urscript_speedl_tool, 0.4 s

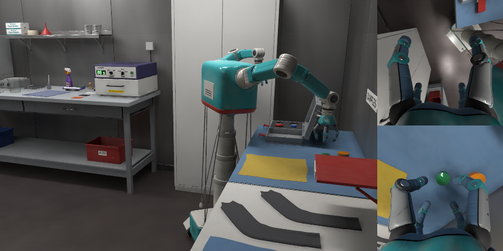R 702 523 1738, -1 100 1, 89 1 -45, 65, tips 0 -39 123, 39 0 123, 0 39 123, -39 0 123. L 496 339 2541, 1 100 1, 27 0 -96, 126, tips 0 73 123, 73 0 123, 0 -73 123, -73 0 123. Base. Camera 628, 0 25 97, 100 1 0

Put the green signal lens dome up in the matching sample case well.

speedl(in_tool([-0.011, 0.015, 0.064, 0.00, 0.00, 0.00]), a=5) # right
rq_move(123) # right
set_thumb([0.000, 0.000, 0.000]) # right
set_index([0.000, 0.000, 0.000]) # right
set_middle([0.000, 0.000, 0.000]) # right
set_ring([0.000, 0.000, 0.000]) # right
speedl(in_tool([0.000, 0.000, 0.000, 0.00, 0.00, 0.00]), a=5) # left
rq_move(0) # left
set_thumb([0.000, 0.000, 0.000]) # left
set_index([0.000, 0.000, 0.000]) # left
set_middle([0.000, 0.000, 0.000]) # left
set_ring([0.000, 0.000, 0.000]) # left
set_base([0.000, 0.000, 0.000])
